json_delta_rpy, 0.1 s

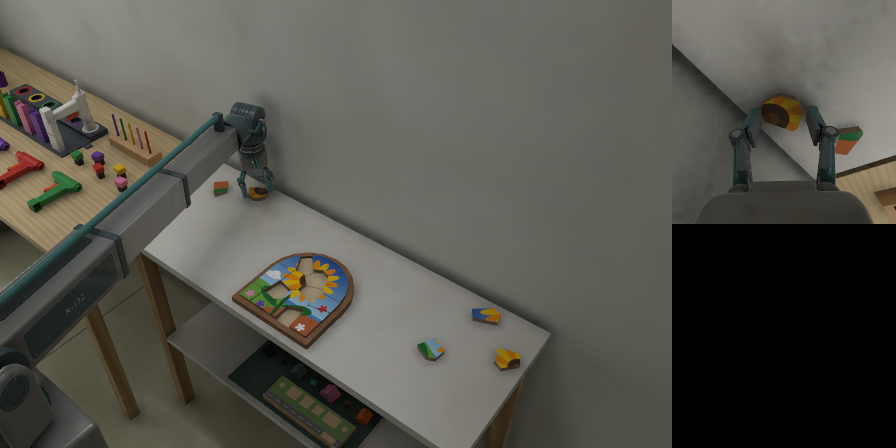R 886 249 22, 0 0 -100, -84 54 0, 57. Base. Camera -45 -809 1116, 57 48 -66, 63 -78 -2

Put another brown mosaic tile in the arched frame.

{"arm": {"grip": 0.48}}
